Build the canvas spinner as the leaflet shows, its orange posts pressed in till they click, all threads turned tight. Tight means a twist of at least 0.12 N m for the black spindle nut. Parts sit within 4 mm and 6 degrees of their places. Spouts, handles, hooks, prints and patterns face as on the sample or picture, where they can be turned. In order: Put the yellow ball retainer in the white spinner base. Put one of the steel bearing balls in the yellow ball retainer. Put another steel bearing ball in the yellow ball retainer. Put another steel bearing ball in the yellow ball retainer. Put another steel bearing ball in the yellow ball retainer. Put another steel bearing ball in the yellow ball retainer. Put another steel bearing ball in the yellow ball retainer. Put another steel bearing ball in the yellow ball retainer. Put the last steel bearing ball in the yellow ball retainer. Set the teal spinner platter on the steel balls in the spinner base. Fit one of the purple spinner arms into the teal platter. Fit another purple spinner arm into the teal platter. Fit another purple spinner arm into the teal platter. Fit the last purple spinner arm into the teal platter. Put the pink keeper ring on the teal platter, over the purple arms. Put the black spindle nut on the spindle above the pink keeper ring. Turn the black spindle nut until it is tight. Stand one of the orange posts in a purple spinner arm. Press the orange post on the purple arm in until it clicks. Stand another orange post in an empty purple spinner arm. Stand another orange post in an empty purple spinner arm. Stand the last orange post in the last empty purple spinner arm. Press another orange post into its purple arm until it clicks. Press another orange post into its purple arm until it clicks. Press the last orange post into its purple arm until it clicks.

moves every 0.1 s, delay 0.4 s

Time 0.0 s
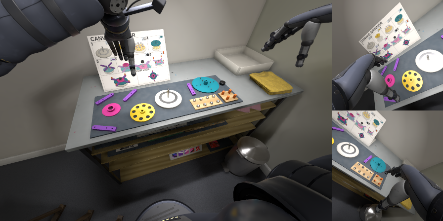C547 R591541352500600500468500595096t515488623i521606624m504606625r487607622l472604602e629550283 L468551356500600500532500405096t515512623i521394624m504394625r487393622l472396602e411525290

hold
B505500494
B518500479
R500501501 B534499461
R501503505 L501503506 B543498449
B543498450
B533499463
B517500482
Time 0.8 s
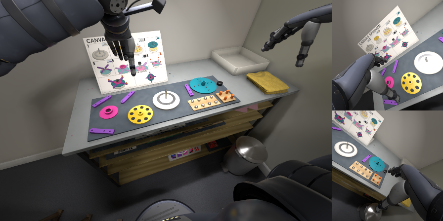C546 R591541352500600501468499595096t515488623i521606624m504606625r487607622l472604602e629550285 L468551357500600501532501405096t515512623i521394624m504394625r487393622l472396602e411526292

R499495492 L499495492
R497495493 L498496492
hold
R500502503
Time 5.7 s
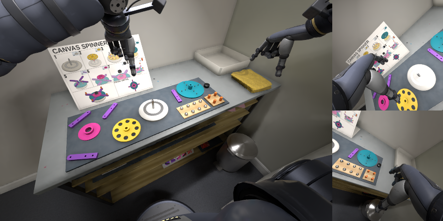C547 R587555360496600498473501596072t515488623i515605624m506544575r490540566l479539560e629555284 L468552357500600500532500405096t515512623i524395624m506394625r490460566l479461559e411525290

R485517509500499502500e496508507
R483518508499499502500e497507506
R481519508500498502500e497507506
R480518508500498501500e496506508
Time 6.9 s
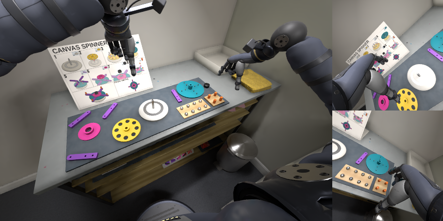C547 R565577370492600496466501594072t515488623i515605624m506544575r490540566l479539560e624562292 L468551357500600500532500405096t515512623i524395624m506394625r490460566l479461559e411525290

R479511501501496499500e495496509
R479509501501496499500e495497509
R481508501501496499500e495495509
R483508500501496499500e495495508
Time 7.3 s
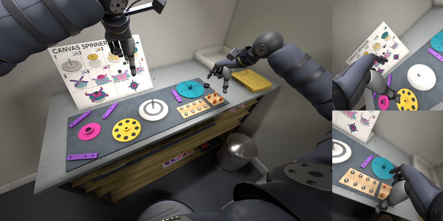C547 R555583371492600496460500592072t515488623i515605624m506544575r490540566l479539560e622563297 L468552357500600500532500405096t515512623i524395624m506394625r490460566l479461559e411525290

R485508499501497498500e496495507
R487507499501497498500e497494506
R488506500501497499500e497495505
R490505500501498499500e498495504
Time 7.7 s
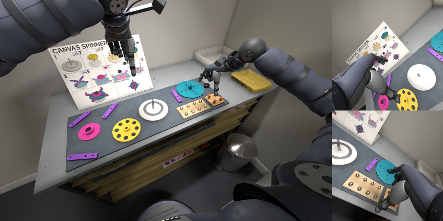C547 R547587372494600497455500589072t515488623i515605624m506544575r490540566l479539560e619561301 L468552357500600500532500405096t515512623i524395624m506394625r490460566l479461559e411525290

R491505499501498498500e497494505
R493504499e499495503
R494503499501498499500e499496502
R496503499e498498502
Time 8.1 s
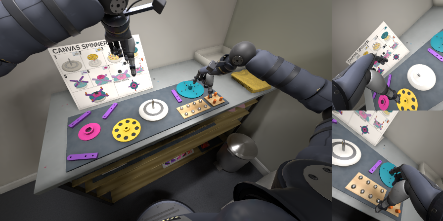C547 R541590372497600499451500587072t515488623i515605624m506544575r490540566l479539560e617558304 L468552357500600500532500405096t515512623i524395624m506394625r490460566l479461559e411526290

R496502499500499499500e499498502
R497502499e499497502
hold
R499500500
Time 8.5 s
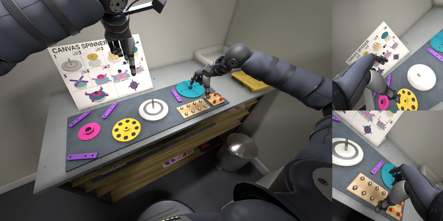C547 R538591372499600500448500586072t515488623i515605624m506544575r490540566l479539560e617557305 L468551357500600500532500405096t515512623i524395624m506394625r490460566l479461559e411526290

hold
hold
hold
hold
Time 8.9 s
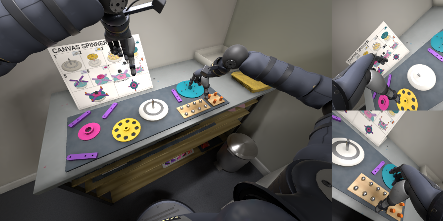C547 R537592371500600500448500585072t515488623i515605624m506544575r490540566l479539560e616556306 L468551357500600500532500405096t515512623i524395624m506394625r490460566l479461559e411525290

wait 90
R505505500501505500500t500503501i500492502 L497508496t500497501i500506501m500503500
R510511500501511500500t500511502i500483500 L494518492500501500500t500489501i500515501m500512500
R512516500500514500500t500511501i500484497 L490530487500503500500t500488501i500514501m500512500
R514518501500516500500t500512500i500488492 L487539483500503500500t500488500i500511500m500512500
R515518501500518500500t500509497i501488483 L485545480500503500500t500489500i500511500m500512500
R515518500500518500500t500510492i501489486 L484548479500503500500t500487500i500511500m500512500e472524487
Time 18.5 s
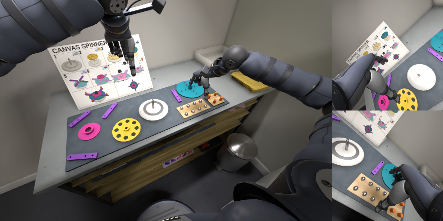C547 R538593372500600500451500587071t515488623i515604624m506544575r490540566l479539560e617556306 L468553356500600500532500405096t515512623i524396625m506394625r490460566l479461559e410526290

R515518500500518500500t500513484i501490491 L484548479500504500500t500486500i500511500m500512500
R515518500500517500500t500510485i501490498 L485548479499504500500t500488500i500510500m500512500
R513516501500515499500t501510489i501495500 L485548480499503500500t500491500i500505500m500505500
R511514501500512499500t501510496i501495500 L486547482500503500500t500498500i500504500m500505500
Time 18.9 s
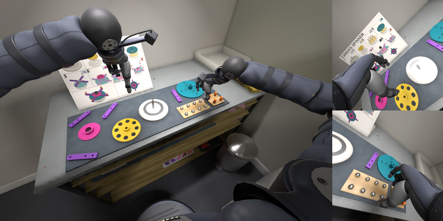C547 R544600372500600500473500596046t515503624i515583617m506544575r490540566l479539560e618557303 L463568349500600500528500404071t515497624i524413626m506409625r490460566l479461559e400536287

R506508500500507500500t501510499i500496500 L490546486t500498500m500503500e486521487
Rt500502499i500497499m500500499 L493543490500501500500t500498499i500503499
R500499500t500506497i501491496m500500497r500501498l500500498 L497533495t500489498i499506498m500506498r500499498l500500498
Rt500501500i500499500m500500499r499500500l501500500 L499523498t500498500i500501500m500501500r500499500l500500501
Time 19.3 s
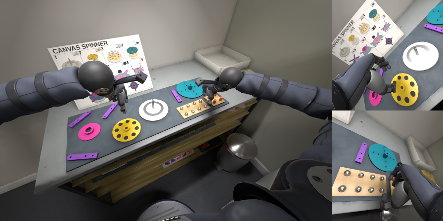C547 R551609372500600500500500600024t516518607i517570608m506544575r490540566l479539560e619559302 L455592339500600500523500403042t515481624i524426626m506424625r490460566l479461559e387550278

Rt501502500i500500501m500500501 L500512500t500501501i500498501l500500501
Ri500500501r500500501l500500501 Lr500500501
Rt501508497i502491496m500500499r500501498l500500498 L500500500
Rt500502500i500501500m500500501r501500500l500499500
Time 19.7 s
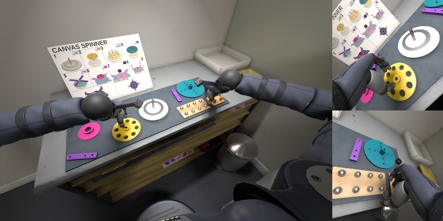C547 R552609372500600500504500600016t517524606i517566607m506544574r490540566l479539560e619558302 L453607336500600500521500402035t515478624i524429625m506427625r490460566l479461559e385556276

Rm500500501l501500500
Rt500497502m500500501r500500501l500500501 L500505500
L500510499500501500500
L501512499
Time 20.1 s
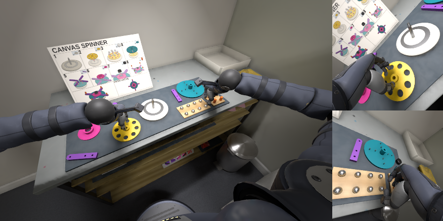C547 R552609372500600500504500600008t518530605i519561605m506543573r490541565l479539559e619558302 L453610336500600500521500402036t515479625i524427626m506427625r490460566l479461560e385557276

L501512499
L501511499
L500509500
L500505500
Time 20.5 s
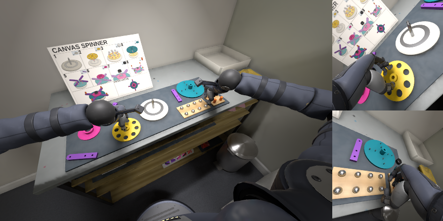C547 R552609372500600500504500600012t518528606i518566607m506543574r490540566l479539560e619558302 L453612335500600500520500402037t515479625i524427626m506427625r490460566l479461560e385559276

hold
Lt500494500i500505500m500504500
Li500506500m500505500
Lt500494500i500506500m500505500
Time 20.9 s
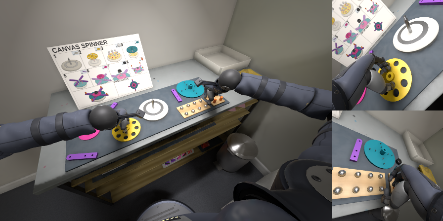C547 R552609372500600500504500600012t518528607i518566607m506543574r490540566l478539560e619559302 L453617335500600500520500402037t515479625i524427626m506427625r490460566l479461560e385562275

Lt500494500i500506500m500505500
Lt500494500i500506500m500505500
Lt500494500i500506500m500505500
Lt500494500i500502500m501500500
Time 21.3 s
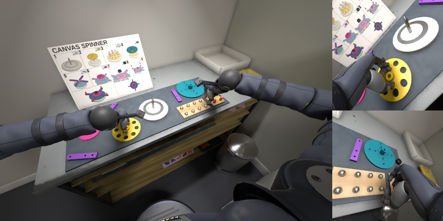C547 R552609372500600500504500600012t518528607i518566607m506543574r490540566l478539560e619559302 L453617335500600500520500402030t515476625i524432626m506431625r490460566l479461560e385562276

Lt500497499i500503499m500501499
Lt501492497i499505498m500503498r500500499l500500499
Lt501490497i499507498m500506498r500500497l501500497
L499501500
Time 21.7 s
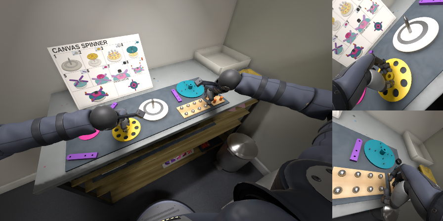C547 R552609372500600500504500600012t518528607i518566607m506543574r490540566l478539560e619559302 L453617335500600500520500402022t515472625i524436626m506434626r490460566l479461560e385562276

L499493500r500500497
L500483500500501500500r500500497l501500497
L500468500500505500500t501493498i499503499m499503499e496480498
L501458501500508500500r500500497e495474497
L506452507500511500500t501492498i499504499r500499497l500499498e499472501
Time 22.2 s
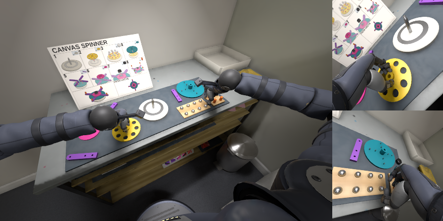C547 R552609372500600500504500600012t518528607i518566607m506543574r490540566l478539560e619558302 L453617335500600500520500402020t515472624i524438626m507436625r490460563l479461557e385562275

Re500502500 L514456515500513500500t501491498e507476508
L525470527500513500500t501490498i500505499m500504499r500499498l500499498e518485518
L534486536500512500500r499499498e528494526
L538496540500512500500l500499498e535498529
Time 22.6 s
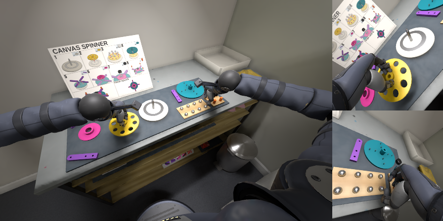C547 R552610372500600500504500600012t518528607i518566607m506543574r490540566l478539560e619559302 L454601337500600500509500400020t515472624i524437626m506436625r490460560l479461554e384553275

L538499540500511500500
L536500539500510499500r500499499l500499499
L533501535501510499500
L524505525501507500500
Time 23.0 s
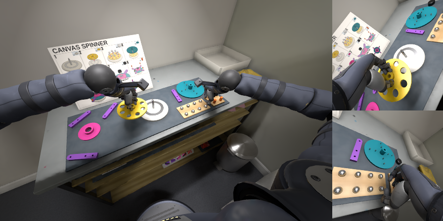C547 R552610372500600500504500600012t518528607i518566607m506543574r490540566l478539560e619559302 L465592348500600500492500400020t515471624i524438626m506436626r490459558l479460552e391548282

L514508515501504500500
L505506506
Lt501492498r500499499
L499500500t500494499m500503499r500499500
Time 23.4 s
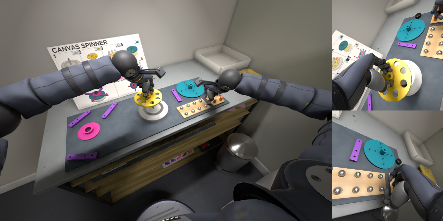C547 R552609372500600500504500600012t518528607i518566607m506543574r490540566l478539560e619559302 L481592365500600499476499403020t515471624i524438626m506436626r490458557l478459551e410549294

Lr500500501l500500501
Li499504499
L500503499500499500500
L500505499500497500500t502492498r500500501l501501501
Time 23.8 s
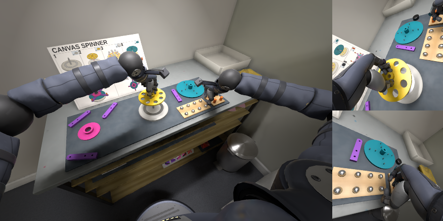C547 R552609372500600500504500600012t518528607i518566607m506543574r490540566l478539560e619559302 L483593367500600500475500403020t515472624i524438626m506436626r490457556l478459551e411550295

L500505500
L500505500
L500506500
L500506499
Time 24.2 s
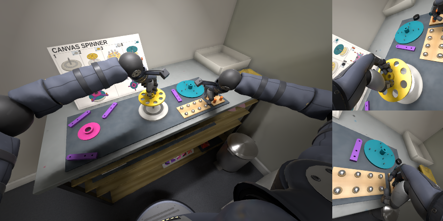C547 R552609372500600500504500600012t518528607i518566607m506543574r490540566l478539560e619559302 L483594367500600500476500403020t514472625i524438626m506436626r490458557l478459552e411550295

L500505499
L500505500
L500505500e500499500
L500505500
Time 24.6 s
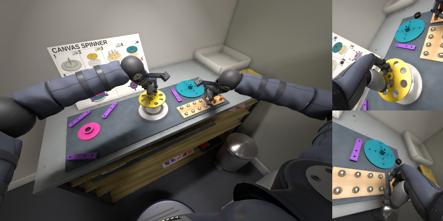C547 R552609372500600500504500600012t518528607i518566607m506543574r490540566l478539560e619559302 L483597367500600500478500403020t515472625i524438626m506436626r490458558l479459553e412551295

hold
hold
hold
R496504497 L500506499t501494499r500501500
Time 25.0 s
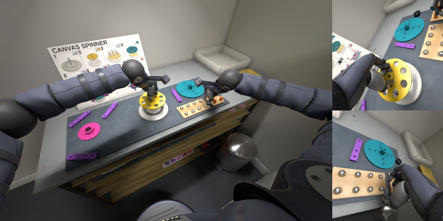C547 R552610372500600500504500600012t518528607i518566607m506543574r490540566l478539560e619559302 L483600367500600500478500403020t515472625i524438626m506436626r490458558l479459553e412553295

R491509495 L500512499r500501501l500500501
R485515492 L499517500
R482519490 L499519500m500502499
R487520492 L500518500t500494499i499503499r500500501
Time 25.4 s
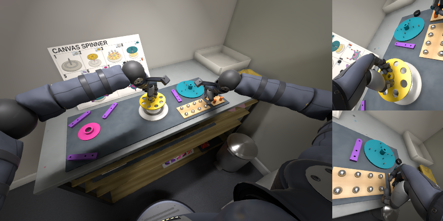C547 R552610372500600500504500600012t518528607i518566607m506543574r490540566l478539560e619559302 L483600367500600500478500403020t515472625i524438626m506436626r490458558l479459553e412553295

R495518496 L500514500l500500501
R499514499 L500509500
R500510500 L500507499
R500506500
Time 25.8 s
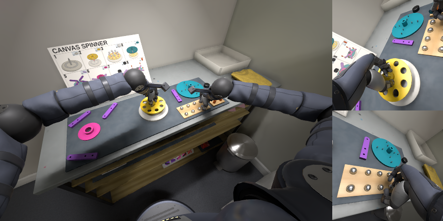C547 R545617369500600500504500600012t518528607i518566607m506543574r490540566l478539560e617562305 L483608367500600500478500403020t515472625i524438626m506436625r490458559l478460554e412557295

hold
L499499500
Rt500504500i500496500 Lt501496499i500503499
Rt500505500 Lt500499500i500501500m500501500
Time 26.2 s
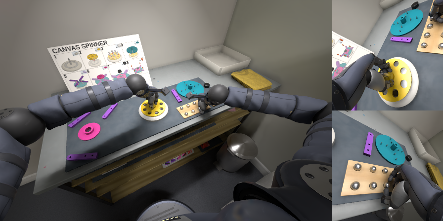C547 R545623368500600500504500600012t518528607i518566607m506543574r490540566l478539560e616564305 L483612367500600500478500403020t515472625i524438626m506436625r490458560l478460555e412559295

Ri500495500 Lt500501500i500499500m500499500
Ri501495500 L500500500t500502500i500498500m500498500
Rt500499500i500498500 Lt500503500i500496500m500496500
Rt500499499i500499499m500500499r500500499l500500499 Lt500504500i500495500m500495500
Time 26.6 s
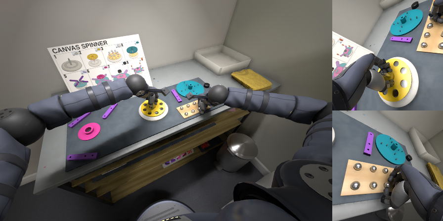C547 R545623368500600500504500600010t518530607i518565608m506543574r490540566l478539560e616564305 L483612367500600500478500403021t515472625i524437626m506436625r490458560l478460555e412560295

Rt500501498i500499498m500500497r500500497l501500497 Lt500505500i500492500m500495500r500500502l500500502
Rt500503499i500497499 Lt500503500i500495500r500502503l501502503
Rt500503499m500500497r500500497 Lr500502503l501501504
Rm500500497r500500497l500500498 Lr500501503l501501503
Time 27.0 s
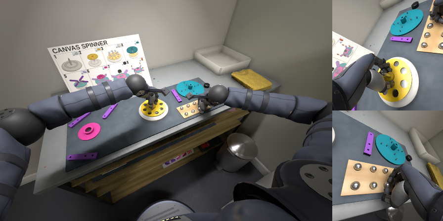C547 R545623368500600500504500600006t517531607i518562608m506543574r490540566l478539560e616564305 L483612367500600500478500403026t515475625i524434626m506433626r490458560l478460555e412560295

Rt500503499i500497499m500500497l500500498
Rm500500497r500501497 Lr500500502l500500501
Rl500501498 L500498500t500499500r500500502
R500497500t501503499m500501498 L500492500
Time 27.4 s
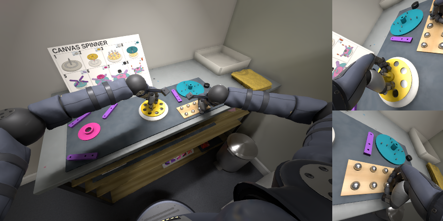C547 R545623368500600500504500600005t517532606i518561608m506543571r490540563l479539557e616564305 L483612367500600500478500403035t515478625i524429626m506429626r490460563l479461558e412560295

R500494500 L500485500
R500492500e500494501 L499479499e499486501
R500491499 L500476499
R500490499500501500500 L500475500
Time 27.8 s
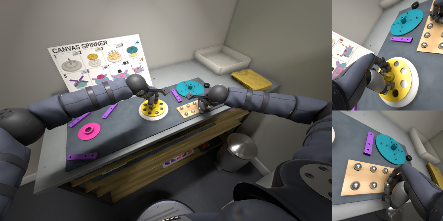C547 R545622368500600500504500600005t517532606i518561608m506544567r490541559l479540554e616564305 L483611367500600500478500403034t515478625i524429626m506429626r490460566l479461559e412559295

R500488500 L499476499500499500500
R500485501500501500500 L494476499500495500500
R500483500 L486478497500489500500t500499500i500501500m500501500
R499483499500501500500 L472485495500485500500
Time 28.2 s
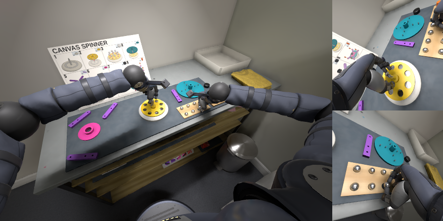C547 R545619368500600500504500600005t518532606i518561608m506544566r490541559l479540554e616562306 L483602367500600500478500403034t515478625i524429626m506429626r490460566l479461559e412555295

R499482499 L459494492500483500500e477491488
R495482501500502500500 L451499491499482500500m500501500
R491483501 L451500491499481500500
R489483502500502500500 L452500491500481500500
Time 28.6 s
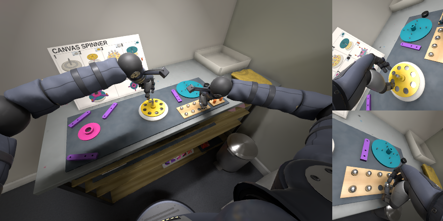C547 R545613368500600500505500600005t518532606i518561608m506544566r490541559l479540554e616561306 L478593366500600500489500401033t515477625i524429626m506429625r490460566l479461559e410550294

R489483501500502500500 L452501491500482500500
R487486501500502499500 L451500491500482500500e477497482
R484490502500502499500 L451500491500481500500
R482494503500502500500 L452500491499481501500
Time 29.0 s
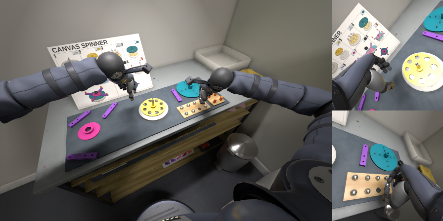C547 R543605368500600500508500600005t518532606i518561608m506544566r490541559l479540554e615560307 L458591362500600500516500401032t515477625i524430626m506430625r490460566l479461559e399547288

R480497503 L452501491499482501500
R479498503500501500500 L452500491500482500500
R479498503500502500500 L452500490500481500500e484498482
R479498502 L451500490499481500500e486496483
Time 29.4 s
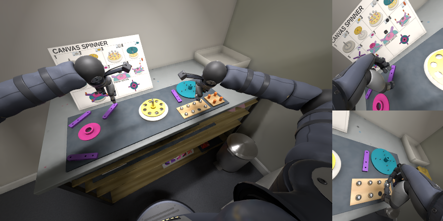C547 R537600369500600500511500599005t518532606i518561608m506544566r490541559l479540554e610560313 L437592358501600500543500410032t515477625i524430626m506430625r490460566l479461559e389547280

R479499502500501500500e482500513 L451500491499482501500e489498485
R479500503500502500500e481499513 L452501491500482501500e489501485
R479500503 L454506491500482500500e491503488
R479500503500501500500 L462517493500485500500e492508489
